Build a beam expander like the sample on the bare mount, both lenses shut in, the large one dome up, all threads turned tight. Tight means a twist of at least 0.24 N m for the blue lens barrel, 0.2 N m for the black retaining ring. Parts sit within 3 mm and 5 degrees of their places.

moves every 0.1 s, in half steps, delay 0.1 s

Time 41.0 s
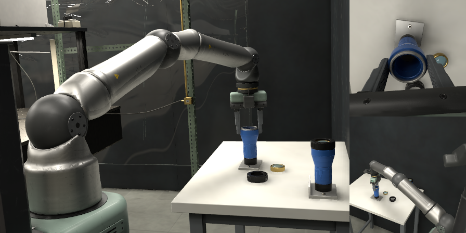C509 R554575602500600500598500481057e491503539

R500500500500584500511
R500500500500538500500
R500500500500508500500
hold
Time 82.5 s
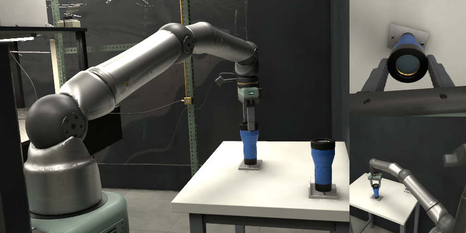C509 R554571602500600500507500600058e499500531

R500500500500608500500
R500498500500608500500
R500498500500608500500
R500498500500608500500
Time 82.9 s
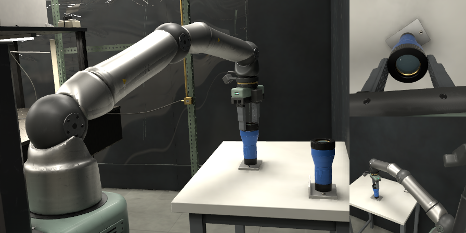C509 R554571602500600500578500562058e497500533

R500498500500608500500
R500498500500606500500
R500498500500606500500
R500498500500600500510e497500502
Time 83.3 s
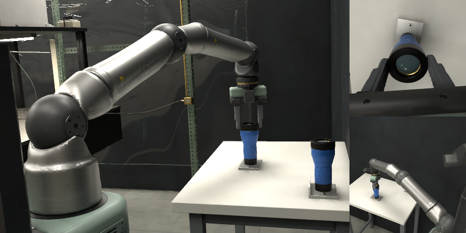C509 R554571602500600500599500485058e495500534

R500498500500562500500
R500498500500522500500
hold
R500502500500492500500
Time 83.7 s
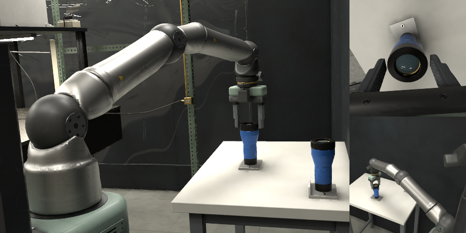C509 R554570602500600500586500449068e494500535

R500502500500454500500
R500500500500414500500
R500500500500396500500
R500500500500392500500
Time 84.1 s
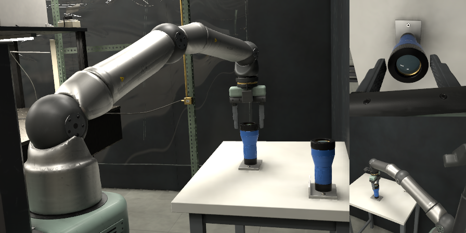C509 R554570602500600500600500491068e495500534

R500500500500392500500
R500500500500392500500
R502500499500392500500
R500500500500394500500
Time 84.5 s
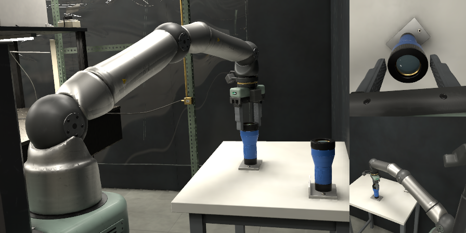C509 R554570602500600500574500567068e497499533

R498500501500394500500
R500500500500392500500
R502500499500392500500
R500500500500394500500
